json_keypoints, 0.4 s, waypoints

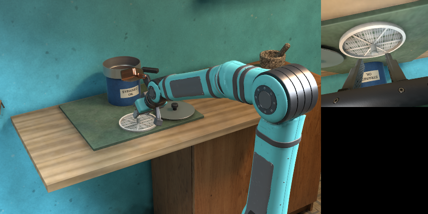R 627 259 67, 65 30 -70, -41 91 0, 44. Base. Camera -861 366 827, 89 -11 -44, -14 -99 -4
{"arm": {"points": [548.8, 223.7, 150.8, 640.1, 230.4, 67.0, 613.7, 288.6, 67.1]}, "base": [0.0, 0.0, 0.000]}

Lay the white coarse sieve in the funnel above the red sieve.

{"arm": {"points": [573.8, 236.2, 121.6, 665.2, 242.7, 37.8, 638.8, 300.9, 37.9]}, "base": [0.1, 0.0, 0.000]}
